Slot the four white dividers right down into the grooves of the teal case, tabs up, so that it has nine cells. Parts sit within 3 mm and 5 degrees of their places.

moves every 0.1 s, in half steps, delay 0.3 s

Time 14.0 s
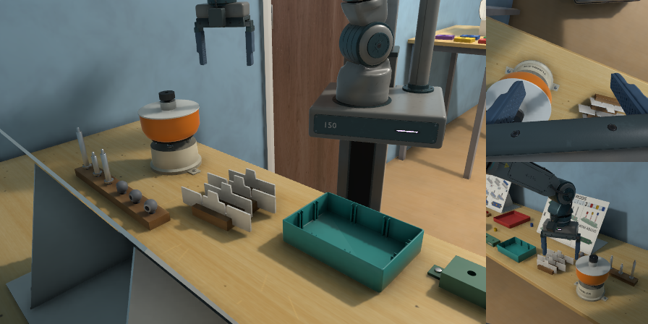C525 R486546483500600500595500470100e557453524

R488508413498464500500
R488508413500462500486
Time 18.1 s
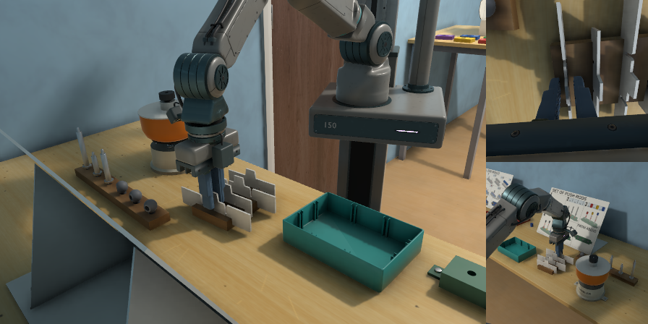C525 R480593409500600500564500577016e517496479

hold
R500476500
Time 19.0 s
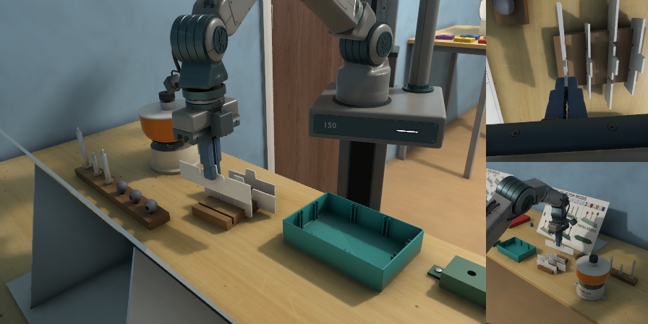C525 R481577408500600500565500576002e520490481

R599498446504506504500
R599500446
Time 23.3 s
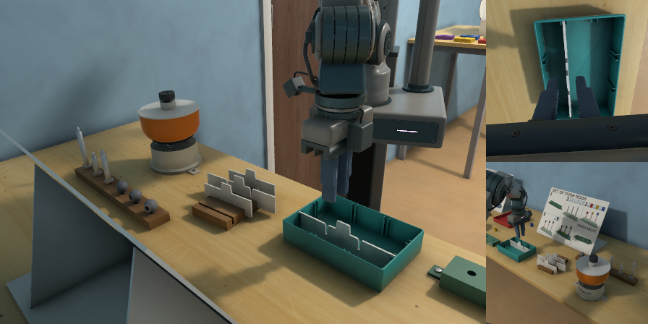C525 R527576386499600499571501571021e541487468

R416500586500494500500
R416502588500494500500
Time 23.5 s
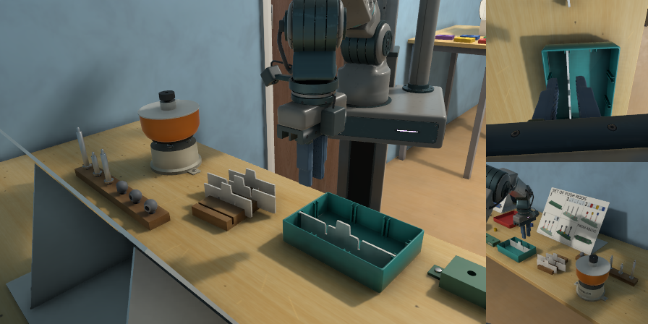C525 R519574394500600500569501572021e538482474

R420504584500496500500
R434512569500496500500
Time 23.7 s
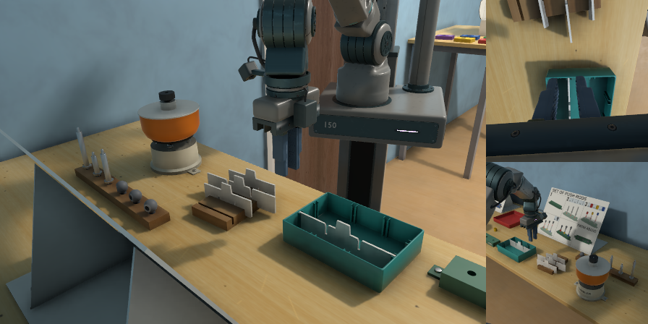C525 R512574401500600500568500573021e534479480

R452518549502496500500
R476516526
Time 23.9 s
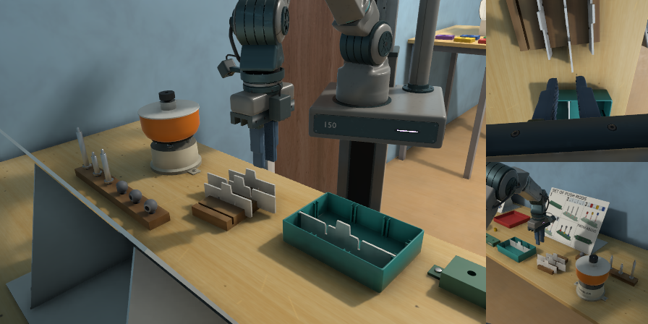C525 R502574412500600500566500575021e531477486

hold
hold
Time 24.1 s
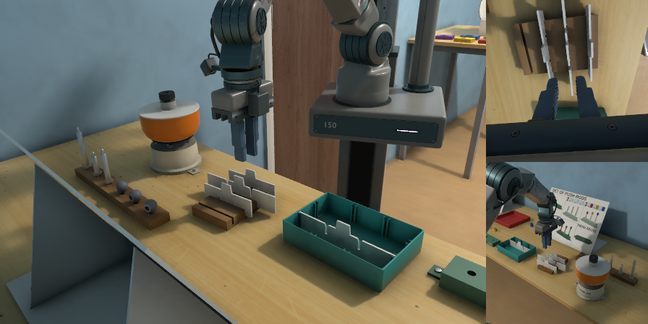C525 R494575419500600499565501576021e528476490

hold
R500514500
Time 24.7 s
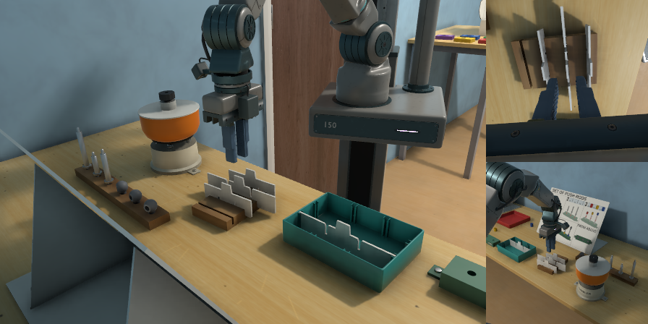C525 R491578423500600500564500577021e527477491

R500548500
R500534500
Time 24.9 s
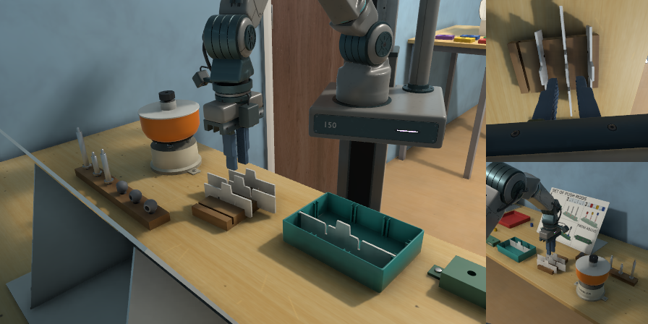C525 R491582423500600500564500577021e525479490

R500522500
hold
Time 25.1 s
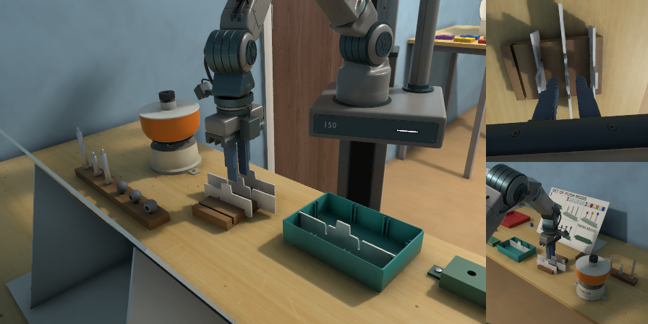C525 R492588423500600500564500577021e524481488

hold
R500500500
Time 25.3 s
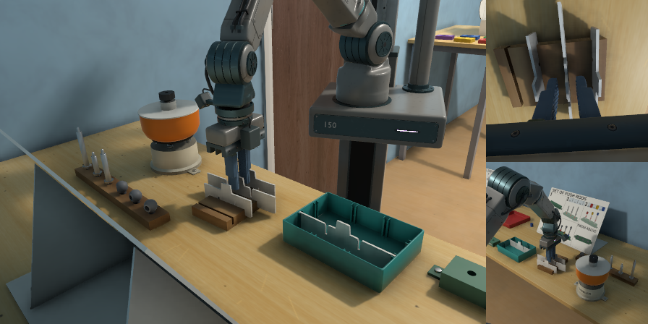C525 R492592422500600500564500577021e523483487

R500500500500500500495
hold
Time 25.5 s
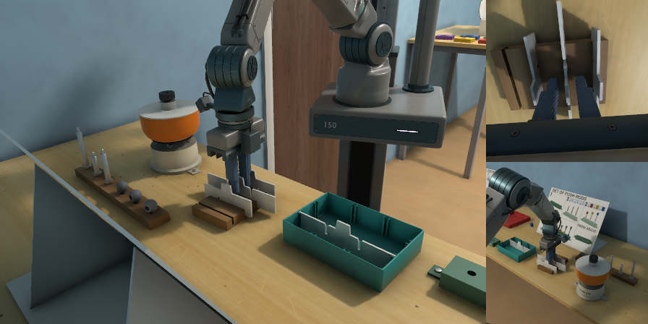C525 R492593423500600500564500577021e523483487

hold
hold
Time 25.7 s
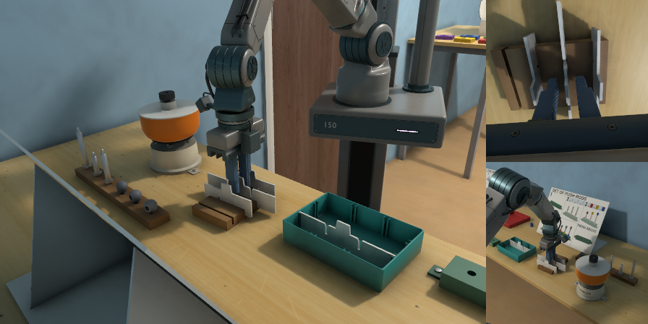C525 R492593423500600500564500577021e523483487

R500500500500500500484
hold
hold
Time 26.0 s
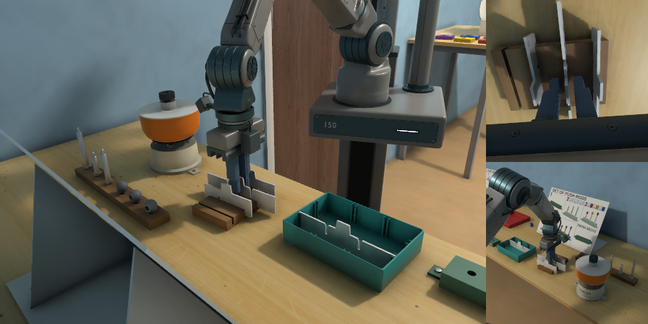C525 R492593423500600500564500577016e523483487

hold
hold
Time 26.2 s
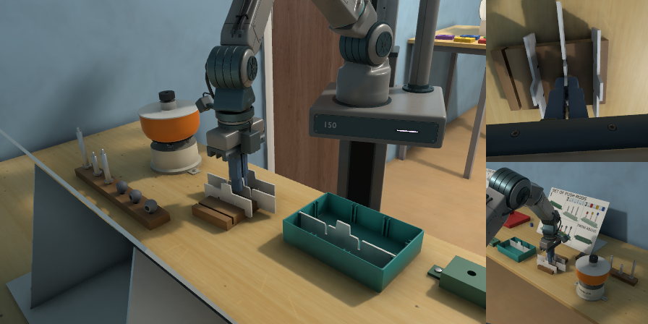C525 R492593423500600500564500577002e523483487

hold
R500476500
R500450500
R502418498
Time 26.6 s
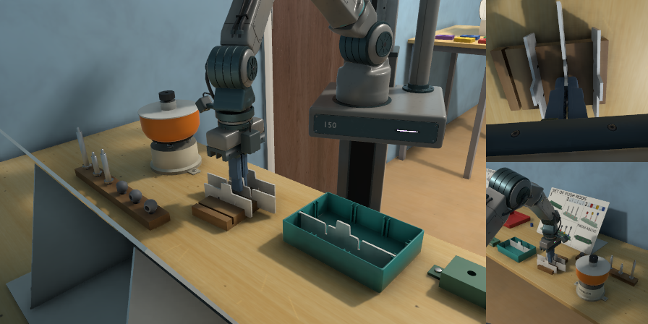C525 R492593423500600500564500577002e523483487

R509406493
R536418475500502500500
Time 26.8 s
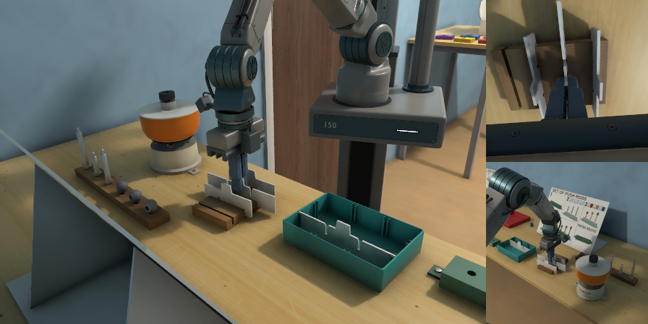C525 R492592423500600500564500577002e523483487

R564446456500504500500
R583476440502506500500e532496473
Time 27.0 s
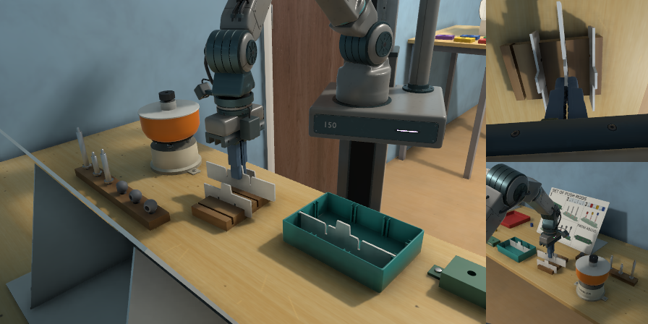C525 R492584423500600500564500577002e525479489

R588490433502506502500
R590498433502506504500
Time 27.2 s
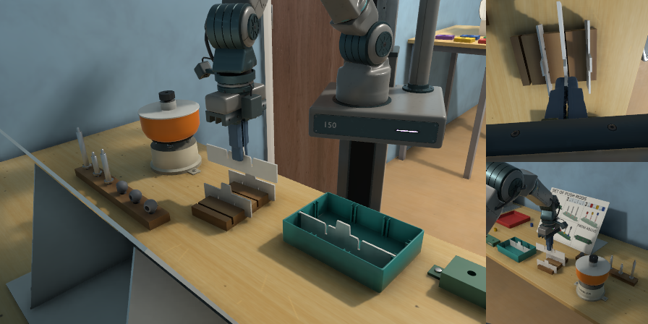C525 R494575421500600500565500576002e529476491

R592500433502504504500
R592502433504504504500
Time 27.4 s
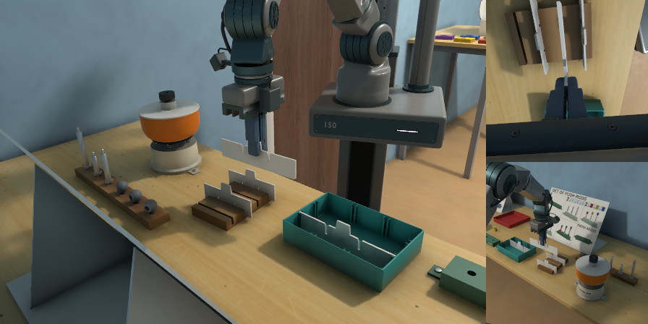C525 R502572415499600501566500575002e532475488

R590502433504506502500
R590502433502506502500
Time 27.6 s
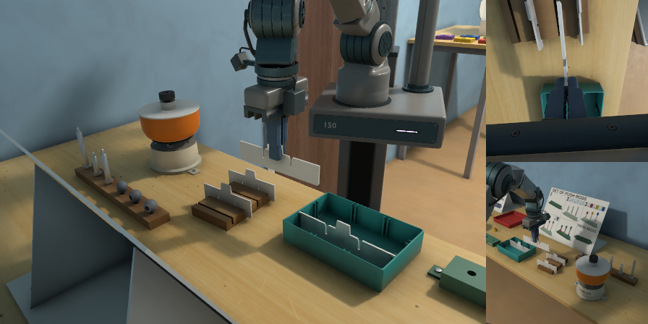C525 R511572408498600501568500573002e536476483

R587504438502506504500
R570512449502504504500
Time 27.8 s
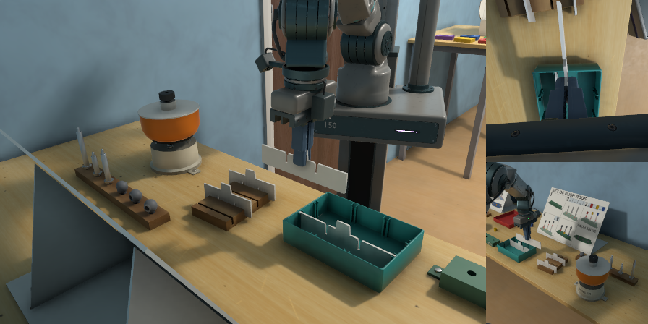C525 R521572401497600503569500573002e540477478

R549520463502502504500
R522516482
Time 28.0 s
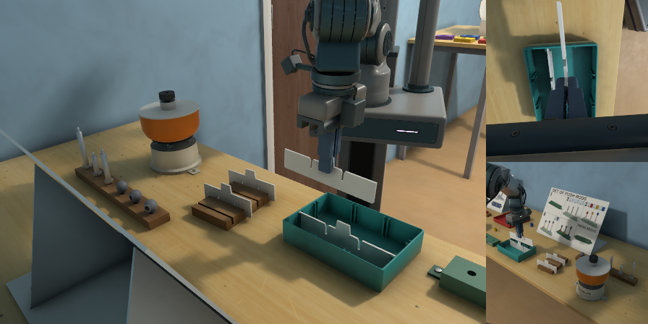C525 R530572395496600504571500571002e544480473

hold
R500500500
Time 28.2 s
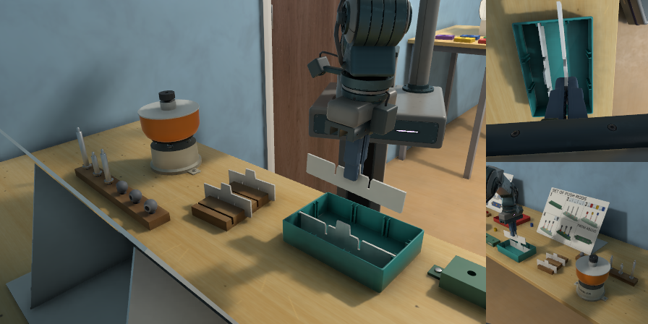C525 R538573389495600505572500570002e548483468

hold
hold
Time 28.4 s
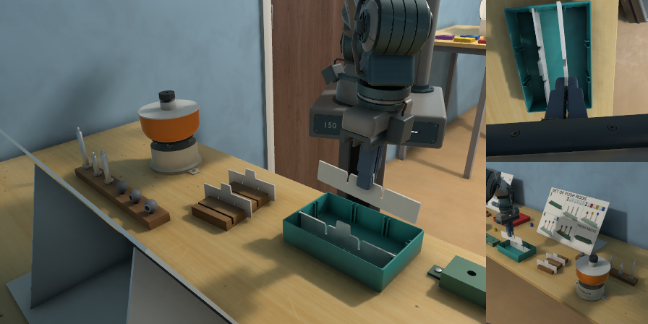C525 R541575387494600506572500570002e550485465

R494506505
R491516511502502500500
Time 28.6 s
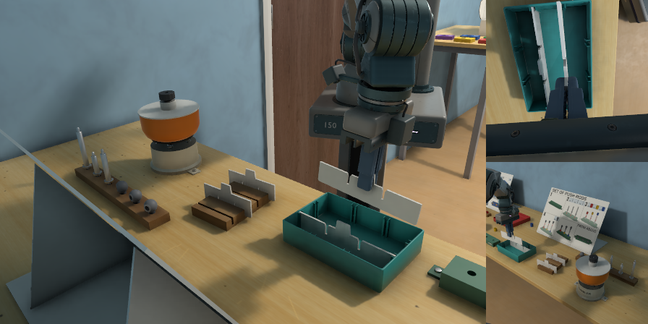C525 R541575387494600506572500569002e550485465

R489524511
R495528507
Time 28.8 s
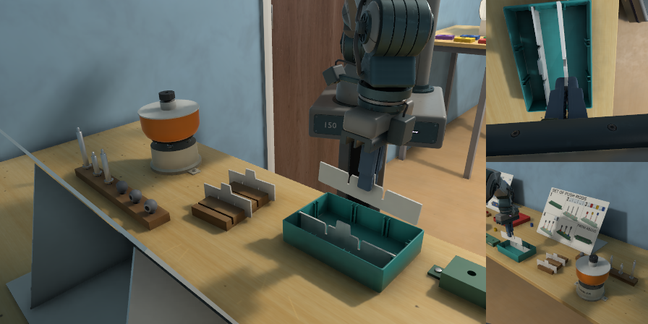C525 R541575387494600506572500570002e550485465

R498528502
R500528500
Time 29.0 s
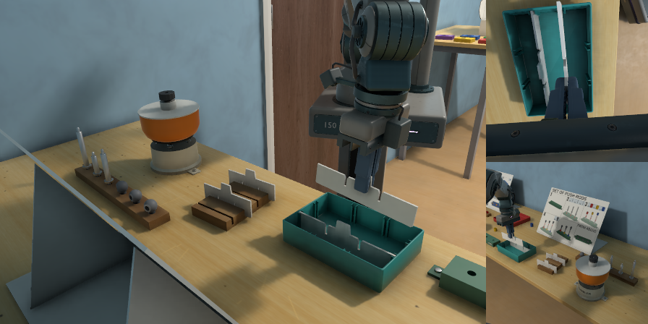C525 R540577388494600507572500569002e549485465

R502522496
R505518493
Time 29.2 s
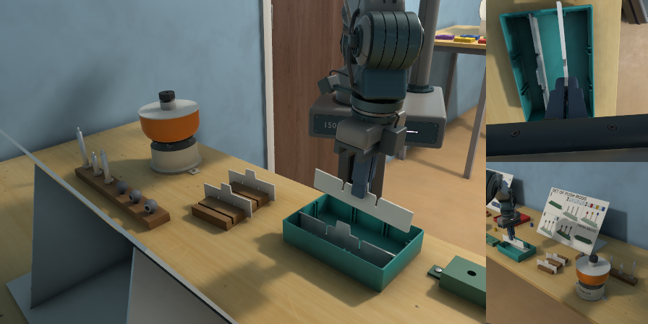C525 R539580388494600507573500569002e549485465

R504518496498500498500
R500522500496500496500
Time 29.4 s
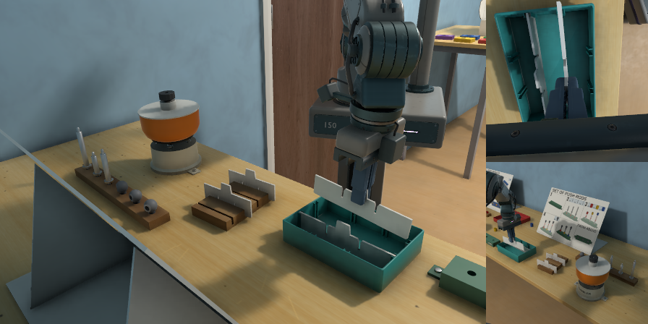C525 R539583388494600507573500569002e548486464

R496530502491500493500
R496538502489500491500
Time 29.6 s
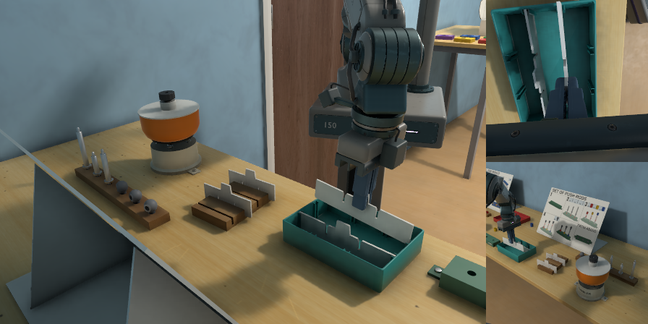C525 R540584387494600507572500569002e548488463

R498536502491500493500
R500528502
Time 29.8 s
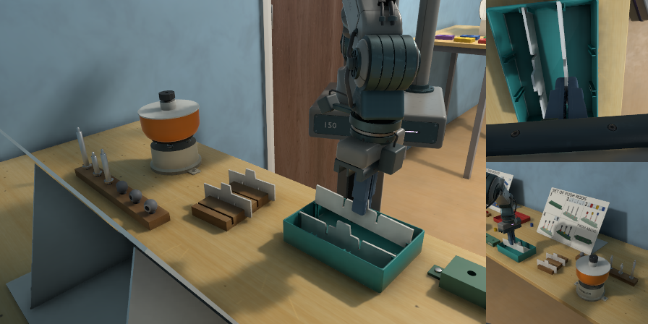C525 R540587388496600505573500569002e548488463

R500514500
R500506500
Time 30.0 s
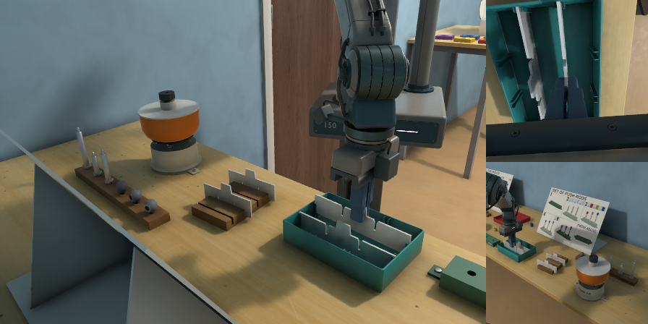C525 R540591388499600501572500569002e546489463

hold
hold
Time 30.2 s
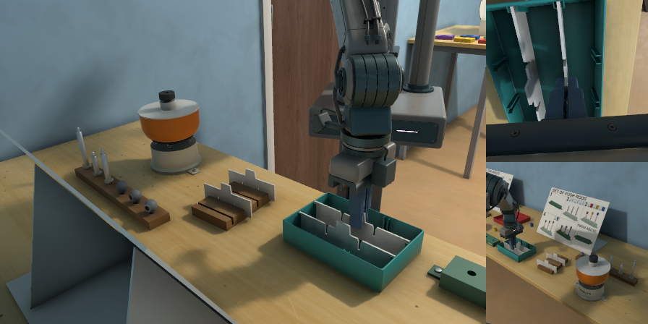C525 R540594388500600500572500569002e544489463

R500502500500500500519
hold
hold
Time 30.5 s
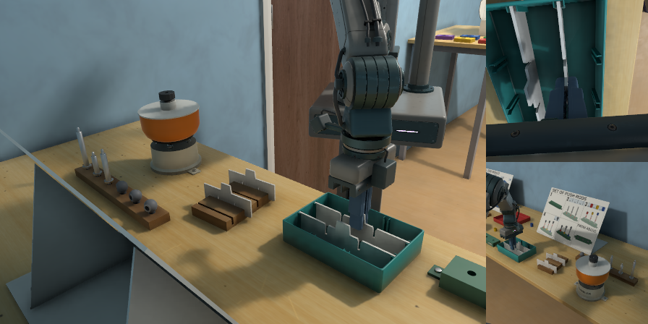C525 R540594388500600500573500569002e544490463

hold
R500486500
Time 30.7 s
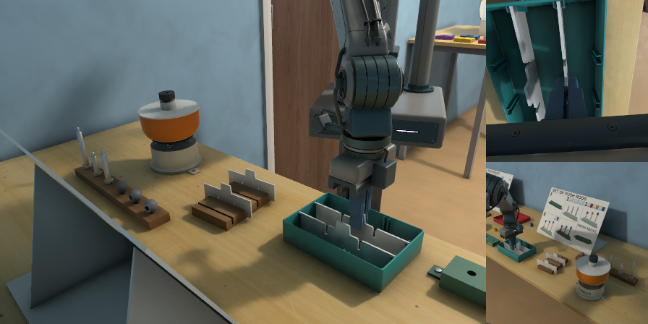C525 R540594388500600500572500569004e544490463

R500464500
R496436504500498500500
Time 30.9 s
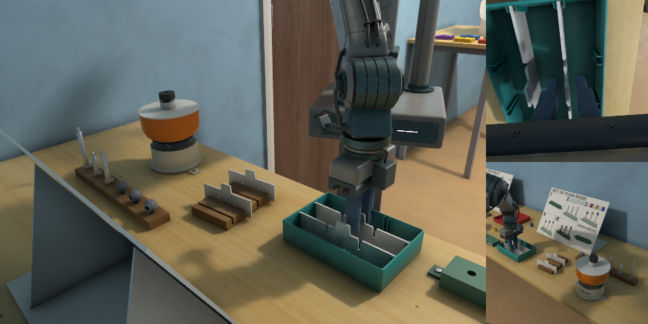C525 R540594388500600500573500569021e544490463

R491414511
R472416527500496500500
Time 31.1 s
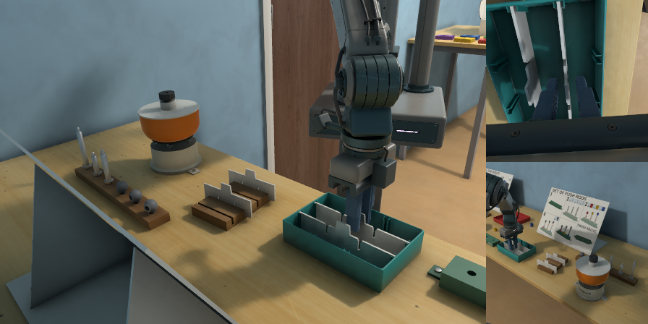C525 R540592388500600500573500569021e544490463

R450436549500496498500
R432466567500494498500
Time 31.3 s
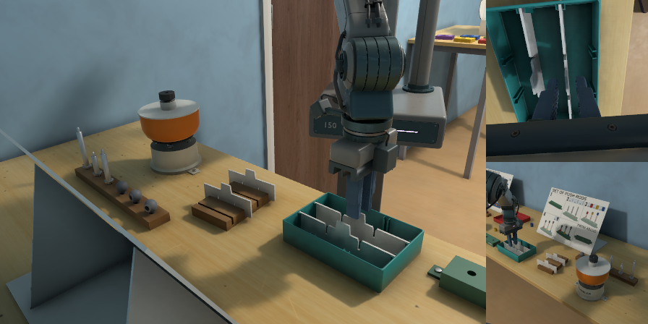C525 R539585388500600500572500569021e545487465

R423486576500494500500
R423496578
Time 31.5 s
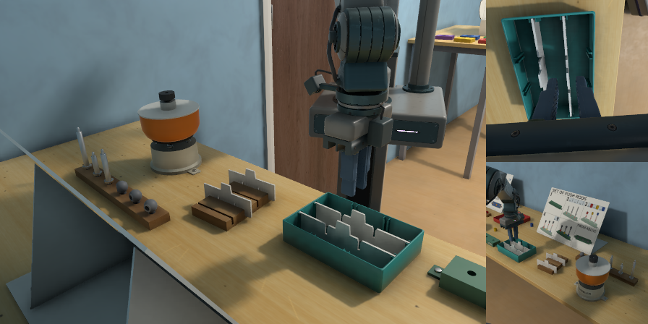C525 R536577391499600500571501570021e545482470

R421500576500496500500e465480556
R421500578500496500500
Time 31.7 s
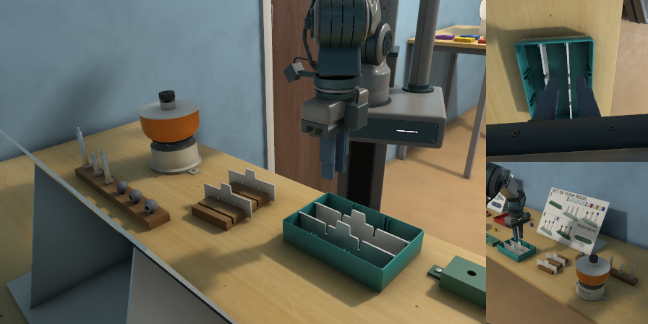C525 R529574399500600500570500572021e542478476

R421500578502494500500
R423500578502494500500
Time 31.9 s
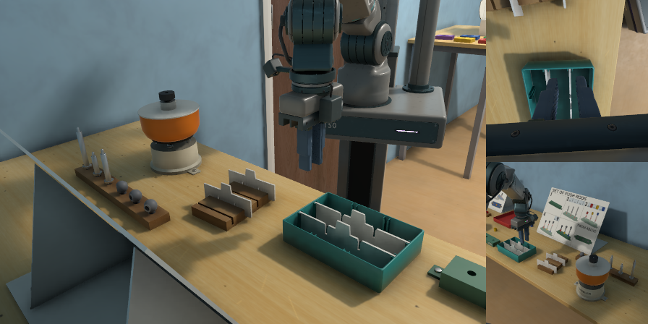C525 R521574407500600500569500573021e540475481

R423502576500494500500
R430510567
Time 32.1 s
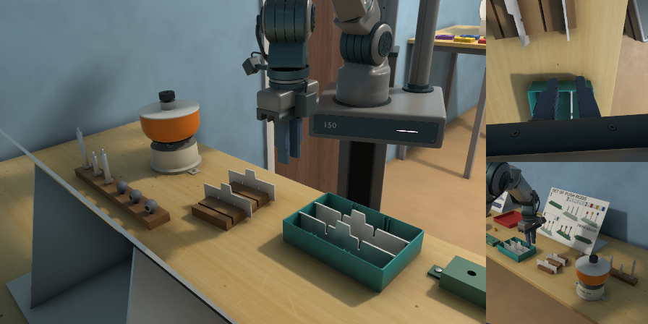C525 R512574414500600499567500574021e536473487

R447516551500498500500
R469518531
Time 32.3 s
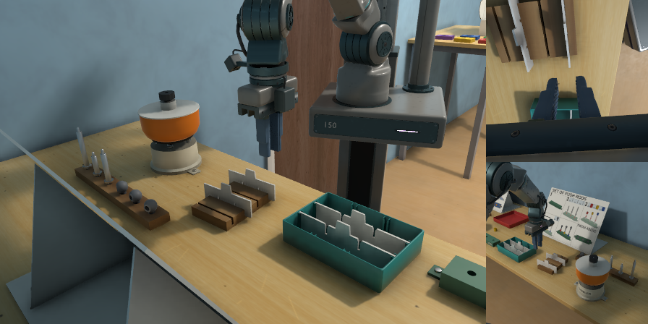C525 R505574422500600500566500575021e533472492

R485510513
hold
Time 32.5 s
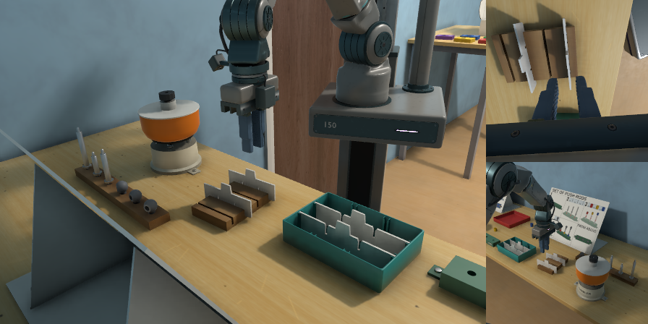C525 R498575429500600500565500576021e531471496

hold
hold
